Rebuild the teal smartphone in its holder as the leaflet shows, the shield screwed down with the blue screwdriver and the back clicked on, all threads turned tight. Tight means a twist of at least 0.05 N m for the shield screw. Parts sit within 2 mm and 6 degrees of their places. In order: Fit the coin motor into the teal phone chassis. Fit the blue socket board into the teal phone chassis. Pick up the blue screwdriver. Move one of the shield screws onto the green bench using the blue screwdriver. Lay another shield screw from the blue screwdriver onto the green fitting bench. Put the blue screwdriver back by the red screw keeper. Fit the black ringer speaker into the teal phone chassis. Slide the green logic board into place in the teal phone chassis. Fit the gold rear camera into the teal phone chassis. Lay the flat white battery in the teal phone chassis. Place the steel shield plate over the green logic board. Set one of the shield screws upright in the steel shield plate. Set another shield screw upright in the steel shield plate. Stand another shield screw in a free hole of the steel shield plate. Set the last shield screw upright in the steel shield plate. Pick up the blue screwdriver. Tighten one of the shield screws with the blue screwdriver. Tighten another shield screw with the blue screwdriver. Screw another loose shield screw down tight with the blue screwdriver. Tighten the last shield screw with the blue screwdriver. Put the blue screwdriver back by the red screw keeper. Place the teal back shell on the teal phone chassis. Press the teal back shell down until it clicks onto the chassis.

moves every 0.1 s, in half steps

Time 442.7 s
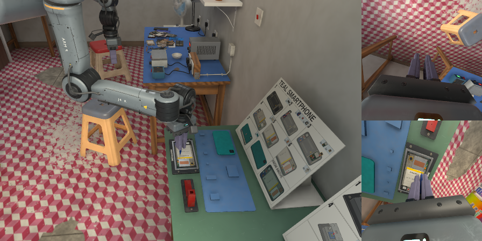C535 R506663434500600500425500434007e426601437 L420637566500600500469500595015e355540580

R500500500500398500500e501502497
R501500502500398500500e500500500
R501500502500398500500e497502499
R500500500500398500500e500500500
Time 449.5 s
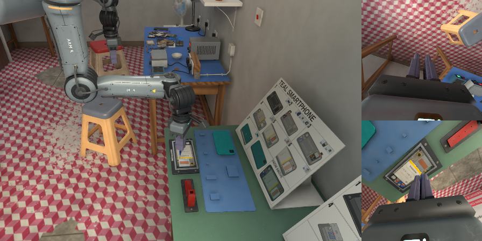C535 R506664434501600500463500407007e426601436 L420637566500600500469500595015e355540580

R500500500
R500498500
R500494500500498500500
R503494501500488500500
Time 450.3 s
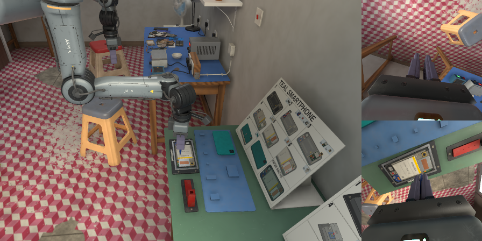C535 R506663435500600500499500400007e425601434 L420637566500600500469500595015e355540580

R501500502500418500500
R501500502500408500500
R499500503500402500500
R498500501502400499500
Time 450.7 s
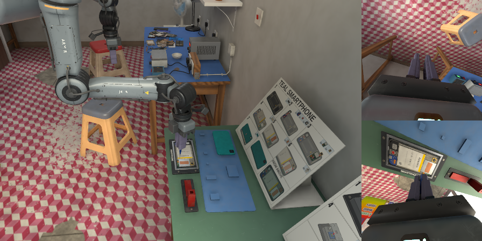C535 R506663435499600500565500424007e421601433 L420637566500600500469500595015e355540580

R498500501502398499500
R499500503502398499500
R498500501499400498500
R498500501499400498500
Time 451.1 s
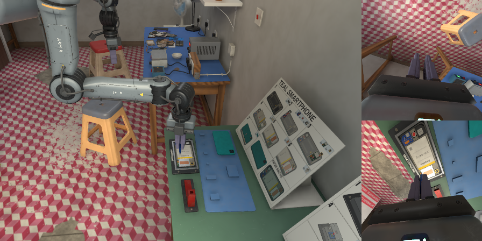C535 R505663435500600500600500493007e417600434 L420637566500600500469500595015e355540580

R498500501500398500500
R499500498501398502500
R499500498500400500500
R498500501502400499500
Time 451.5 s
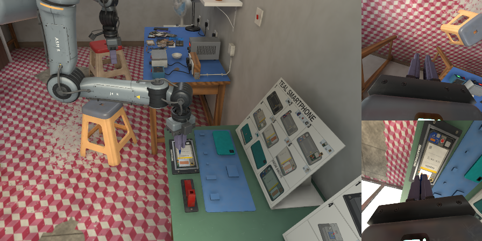C535 R505663435500600500576500565007e415600435 L420637566500600500469500595015e355540580

R498500501500398500500
R499500498500398500500
R501500496500398500500
R499500498500398500500
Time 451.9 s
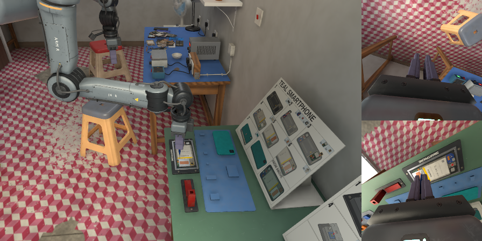C535 R505663435500600500507500600007e415600436 L420637566500600500469500595015e355540580

R499500498500398500500
R501500497500400500500
R502500499500400500500
R502500499500398500500e525502504
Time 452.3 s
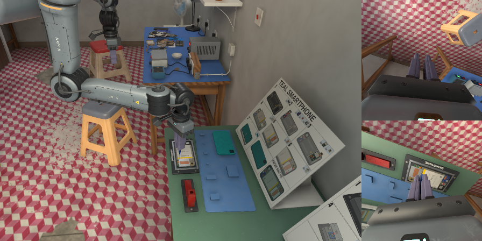C535 R505663434500600500434500575007e417600437 L420637566500600500469500595015e355540580

R502500499501398502500
R502500499501398502500
R503500501500398500500
R500500500500398500500
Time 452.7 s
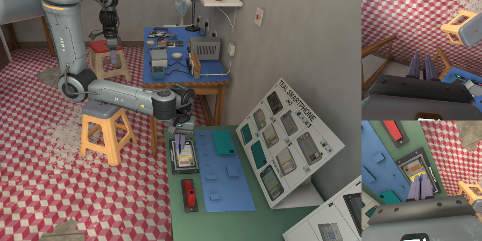C535 R505663434500600500400500506007e423601437 L420637566500600500469500595015e355540580

R502500499500398500500
R503500501500400500500e511500501
R502500499500400500500e501500502
R499500503500398500500e500500500
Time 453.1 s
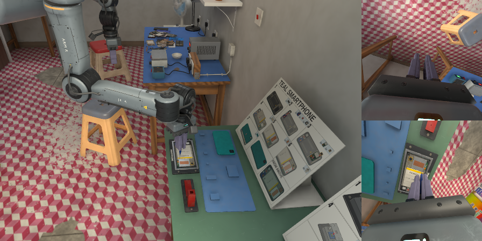C535 R506663434500600500425500434007e426601437 L420637566500600500469500595015e355540580

R501500502500398500500e499500498
R502500499500398500500e500500500
R501500502500398500500e502500499
R501500502500398500500e500500500
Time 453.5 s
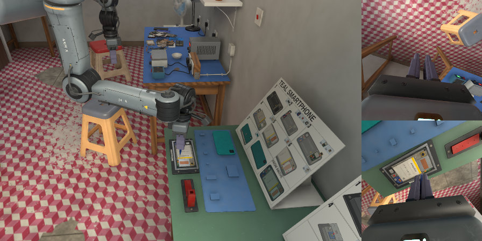C535 R506663435500600500493500400007e426601437 L420637566500600500469500595015e355540580

R501500502500400500500e500500500
R499500503500412500500
R500500500500428500500e506498500
R500500500502450499500
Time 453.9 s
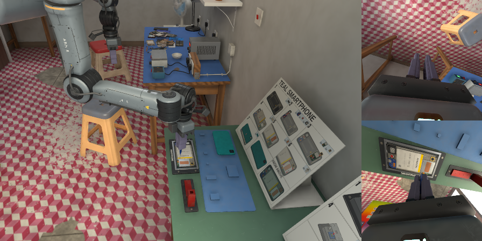C535 R506663435500600500553500415007e427601436 L420637566500600500469500595015e355540580

R499500503502468499500
R500500500500484500500
hold
hold
R500500500500500500500
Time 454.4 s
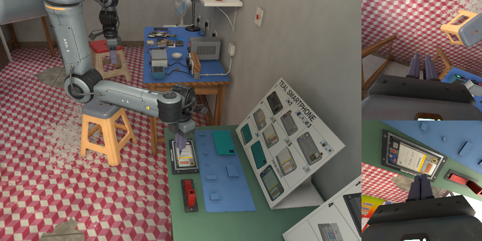C535 R506663435500600500561500421007e428601436 L420637566500600500469500595015e355540580

hold
R500502500
R499504503
hold
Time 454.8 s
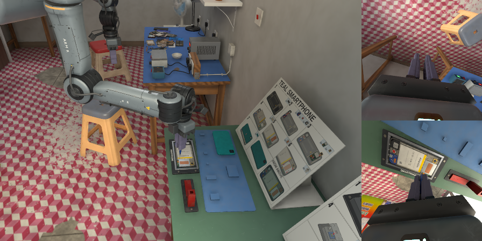C535 R506664435500600500561500421007e428601435 L420637566500600500469500595015e355540580

R500502500
hold
R499502498
R498502501
R496504499
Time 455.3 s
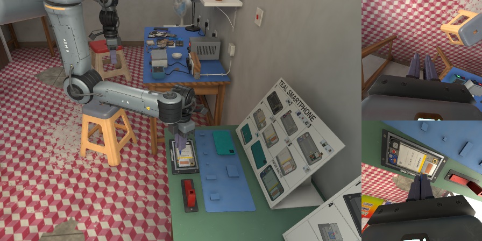C535 R506664435500600500561500421007e428601435 L420637566500600500469500595015e355540580

R496506499500510500500
R496508499501524502500
R496508499499542503500
R496508499498556501500
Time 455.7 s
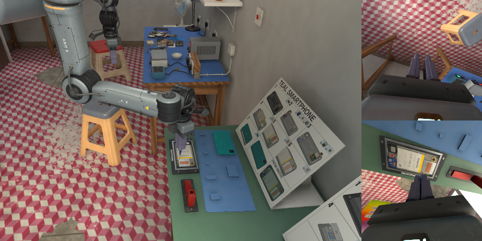C535 R506664435500600500546500411007e426601435 L420637566500600500469500595015e355540580

R493508498500570500500
R495508498501584502500
R495508498501594502500
R493508498500600500500
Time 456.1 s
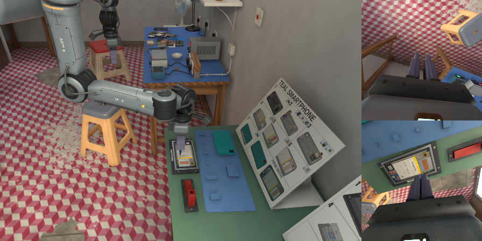C535 R506664435500600500487500401007e422601436 L420637566500600500469500595015e355540580

R493508498500604500500
R493508498501604502500
R494508500501604502500
R494508500501604502500
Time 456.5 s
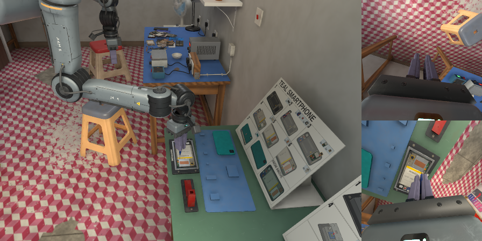C535 R506664434501600500421501439007e418600436 L420637566500600500469500595015e355540580

R494508500501604502500
R494508500501604502500
R492508501499604503500
R492508501499604503500
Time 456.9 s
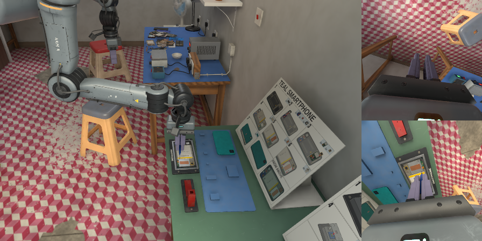C535 R505664434500600500401500512007e415600436 L420637566500600500469500595015e355540580

R494508500501604502500
R494508500500606500500
R494508502500604500500
R494508502501604502500
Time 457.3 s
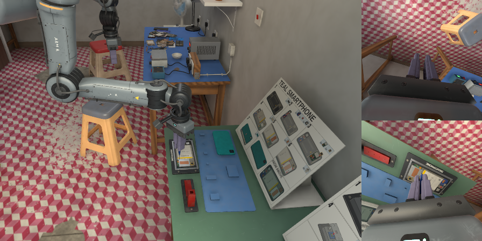C535 R505664434501600500439501579007e414600435 L420637566500600500469500595015e355540580

R495508504501604502500
R495508504501604502500
R494508502501604502500e518502504
R496508501501604502500
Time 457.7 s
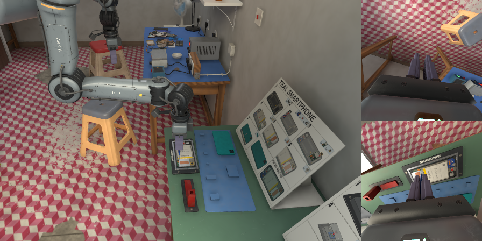C535 R505664435500600500513500599007e417600435 L420637566500600500469500595015e355540580

R497508503500604500500
R499508503500604500500
R499508503500604500500
R499508503501604502500
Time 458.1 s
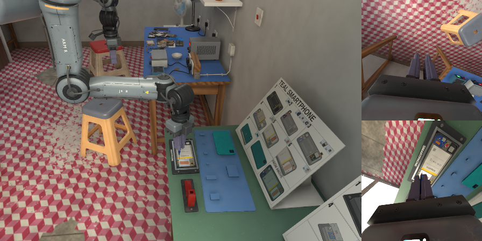C535 R505664435500600500579500561007e421601435 L420637566500600500469500595015e355540580

R499508503500604500500
R499508503500604500500e517502519
R498508501500604500500e506500517
R498508501502604499500e498500518
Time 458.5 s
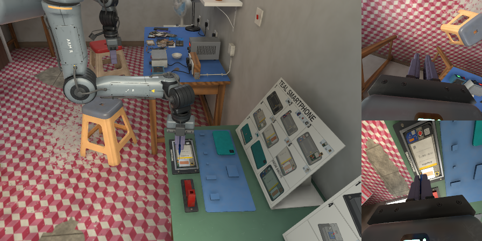C535 R505664435500600500599500487007e426601435 L420637566500600500469500595015e355540580

R498508501500604500500e500500517
R498508501500604500500e501500515
R497508499500604500500e499500515
R497508499500604500500e498500513
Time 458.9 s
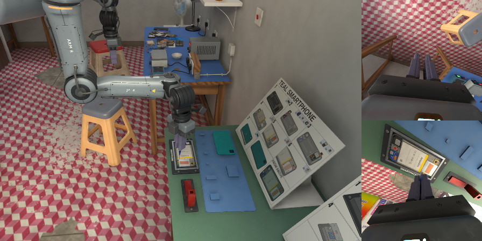C535 R505664435500600500561500421007e426601436 L420637566500600500469500595015e355540580

R497508499500606500500e498500511
R497508497500602500500e497500510
R497508497500588500500e500500513
R497508499498574501500e499498509
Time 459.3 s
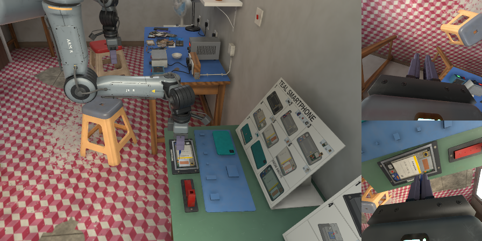C535 R506664435500600501491501400007e426601436 L420637566500600500469500595015e355540580

R497508499498554501500e496498508
R497508497500534500500
R497508497500518500500
hold
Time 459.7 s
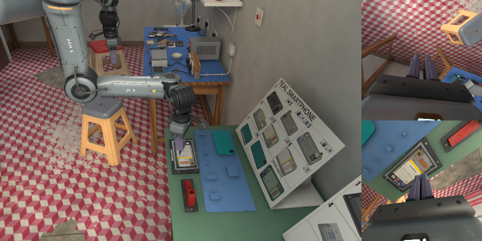C535 R506664435500600501463501407007e426601436 L420637566500600500469500595015e355540580

hold
R499504498
R501498497498500501500
R501496497
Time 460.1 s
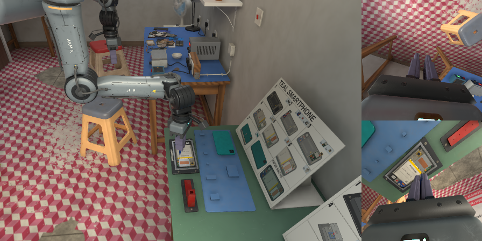C535 R506664435500600501463500407007e426601435 L420637566500600500469500595015e355540580

R504494499500498500500
R503496501500488500500
R500498500500476500500
R500500500500460500500
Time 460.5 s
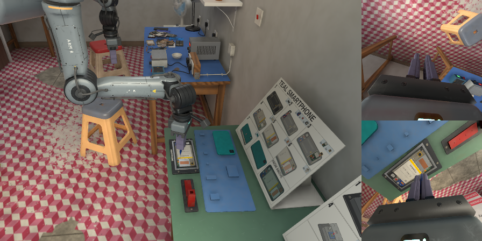C535 R506663434500600500472500404007e426601433 L420637566500600500469500595015e355540580

R501500502500446500500
R499498503500430500500
R498498501502418499500
R500498500502412499500
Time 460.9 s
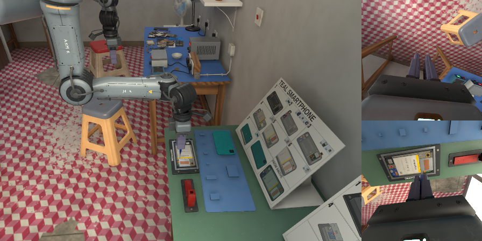C535 R506663435499600500523500403007e423601433 L420637566500600500469500595015e355540580

R499498503499408498500
R499498503499404498500
R498498501502404499500
R501496502502404499500
